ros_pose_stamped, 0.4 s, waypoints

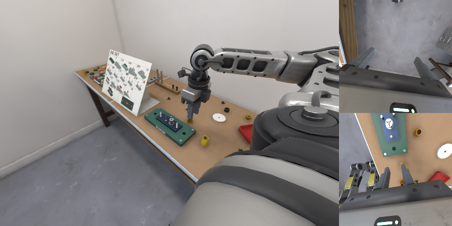R 295 -397 948, 0 0 -100, 4 -100 0, 31. L 447 187 1145, 0 0 -100, 0 100 0, 110. Base. Head -46 40. Camera 97 -61 1268, 53 -55 -64, -72 -70 0
right_pose: {position: {x: 0.2948, y: -0.3973, z: 0.9477}, orientation: {x: -1.000, y: -0.022, z: -0.002, w: 0.001}}
right_gripper: {position: 0.0311}
left_pose: {position: {x: 0.4471, y: 0.1873, z: 1.1452}, orientation: {x: -0.001, y: 1.000, z: 0.000, w: 0.002}}
left_gripper: {position: 0.1100}
base: {forward: 0.0000, left: 0.0000, turn_left: 0.000}
head: {pan: -0.801, tilt: 0.700}

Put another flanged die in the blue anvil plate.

right_pose: {position: {x: 0.2966, y: -0.3973, z: 0.9471}, orientation: {x: -1.000, y: -0.022, z: -0.001, w: 0.001}}
left_pose: {position: {x: 0.4492, y: 0.1874, z: 1.1439}, orientation: {x: -0.001, y: 1.000, z: 0.000, w: 0.000}}
base: {forward: 0.0982, left: -0.0001, turn_left: -0.003}
head: {pan: -0.799, tilt: 0.700}
